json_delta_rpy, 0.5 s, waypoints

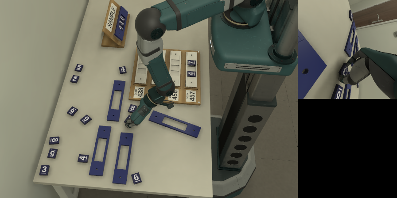R 443 190 794, 52 -24 -82, 41 91 0, 23, tips 15 20 124, 15 70 125, 7 44 64. Base. Camera 294 917 1989, 5 -58 -81, -100 -10 0

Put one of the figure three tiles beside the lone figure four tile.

{"arm": {"position": {"x": -5.7, "y": -28.9, "z": 50.2}, "rotation": {"roll": 6.0, "pitch": 14.0, "yaw": -16.9}, "grip": 0.08, "thumb": {"thumb_x": 0.7, "thumb_y": 7.3, "thumb_z": -0.8}, "index": {"index_x": 1.1, "index_y": -7.2, "index_z": -0.8}, "middle": {"middle_x": 0.0, "middle_y": 0.1, "middle_z": -0.2}}}
